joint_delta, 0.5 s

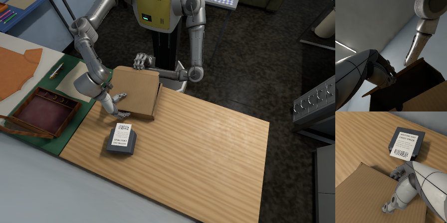R joints 83 20 -61 57 97 -80 48, 707 69 85, -65 29 -70, 76 28 -59, 87, tips 10 -1 134, 25 103 135, 6 103 135, -11 103 131. L joints 33 26 -77 107 -98 -94 91, 496 41 129, 98 15 13, 13 2 -99, 0, tips 17 -42 134, 25 -58 135, 7 -59 135, -11 -57 131. Torso joints 582. Base. Camera 996 400 812, -40 -13 -90, -34 94 1

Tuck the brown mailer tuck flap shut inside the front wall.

R498501500503499502501499t500501500i500499500m500498501r500499500 L492498502497514503506500t500496499i500502499m500501500r499500500 B500500500
